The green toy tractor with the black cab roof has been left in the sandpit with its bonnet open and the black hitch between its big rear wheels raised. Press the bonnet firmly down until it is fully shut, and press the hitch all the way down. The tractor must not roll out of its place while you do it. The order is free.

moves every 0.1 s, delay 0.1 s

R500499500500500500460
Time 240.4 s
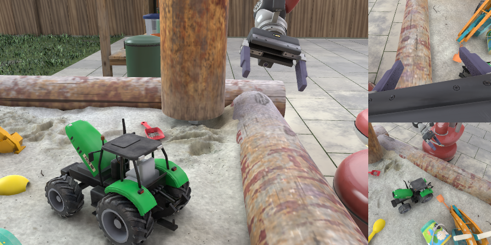C521 R546542416489551414403475498110e607446453

R495503499501503499460
R486509496501508497460
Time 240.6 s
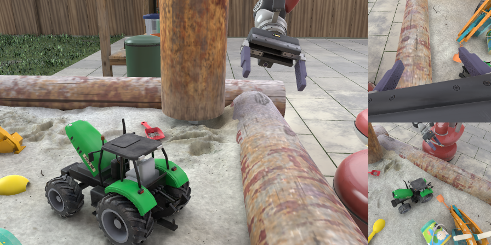C521 R546542416489551415403476498100e607446453

R479515494502512495460
R476520493503515494460
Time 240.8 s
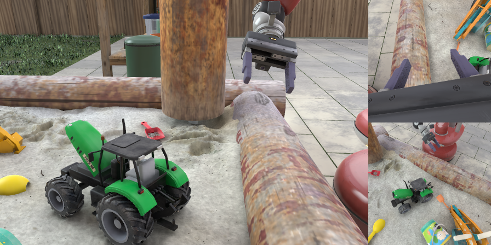C521 R542545415484552416402479505072e606447452

R476521494504517494460
R477521495504517494460
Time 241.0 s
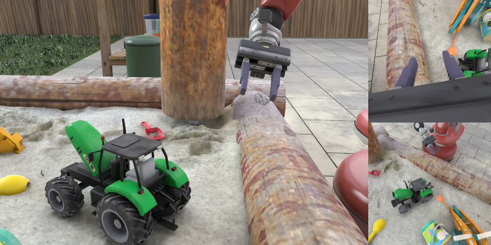C521 R536550413477555420403483516043e603448451

R479520496504517494464
R480520496504517494500
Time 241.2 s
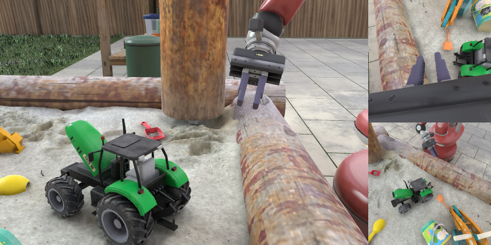C521 R531555412470559425405487528014e601450449

R482519497504517494500
R482519497503517493500
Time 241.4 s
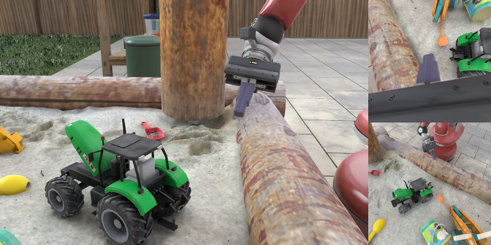C521 R527560411464563431409491540000e599451447

R483519497503517493500
R483519497504517494500
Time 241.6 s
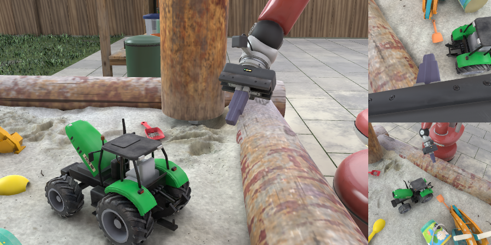C521 R523564411459566437414495551000e597452445

R484519497504517494500
R484520497504517494500
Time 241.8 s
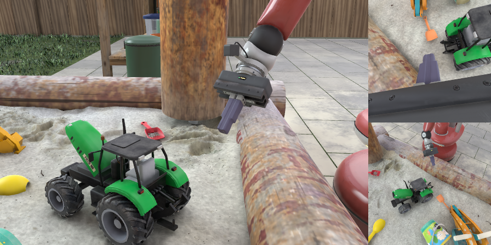C521 R519568410455570445421497562000e595454442

R483519497504517494500
R484520498504517494500
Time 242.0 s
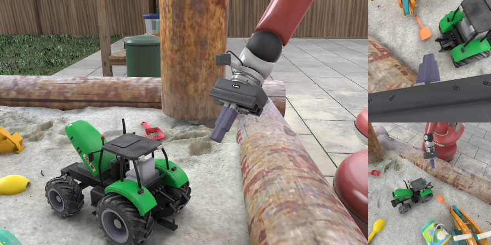C521 R516573409452574453430499571000e593456439

R484520498503517494500
R484521497503517494500
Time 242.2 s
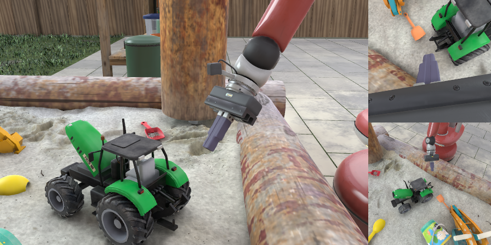C521 R511579408450578464442501582000e589460435

R483522497504517494500
R482523497504516494500
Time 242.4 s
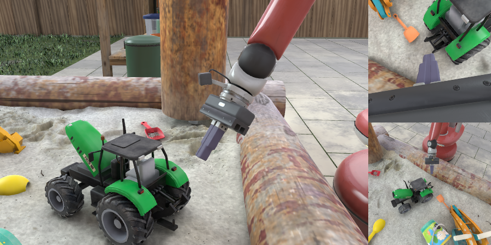C521 R508583408449581470450501587000e588462433

R482522496503515494500
R483520497503513495500
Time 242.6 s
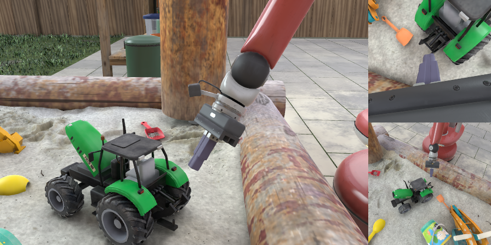C521 R504588407450584479461501592000e584466431

R489513498502509497500
R496504499
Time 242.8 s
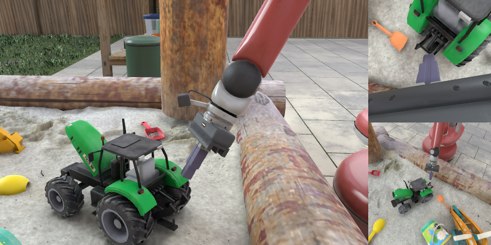C521 R501593406452586485470500595000e580471431

hold
hold
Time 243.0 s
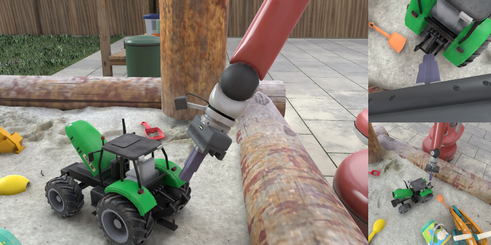C521 R500593406452587486472500596000e579473431

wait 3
R500499501
hold
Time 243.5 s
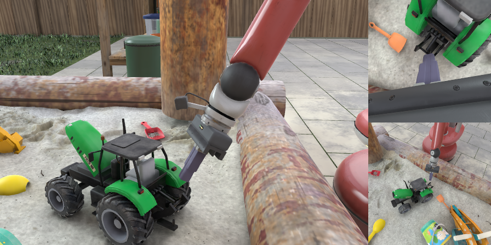C521 R500593406452587486471500596000e579472431

hold
R500501500
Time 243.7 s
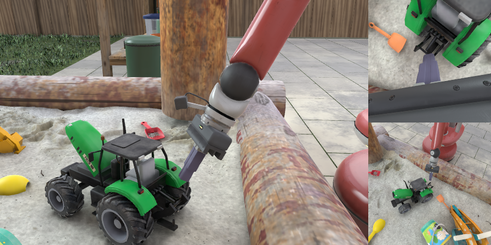C521 R500593406452586486471500596000e579472431

R498508501
R497517502
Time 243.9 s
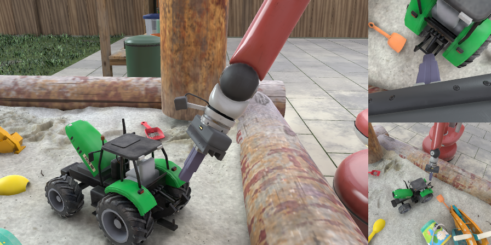C521 R500594406452586486471500596000e579473431

R500519500
R504517497
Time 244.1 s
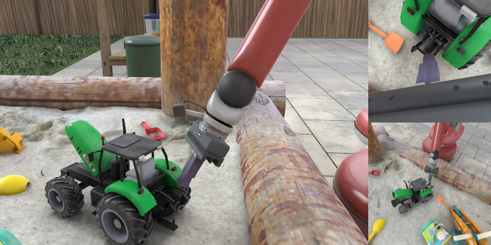C521 R499599407452587486471500596000e577477426

R507514495
R509514494
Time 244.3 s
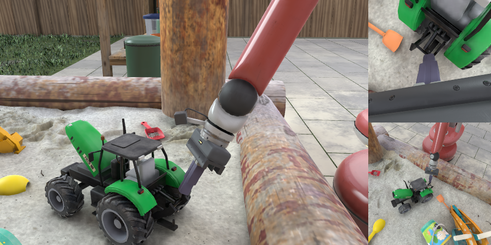C521 R500602406452586486471500596000e577478423

R509516494
R508518496
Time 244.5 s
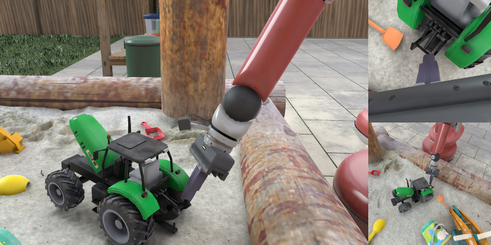C521 R502604404451586486471500596000e578480418

R507519498
R505519499
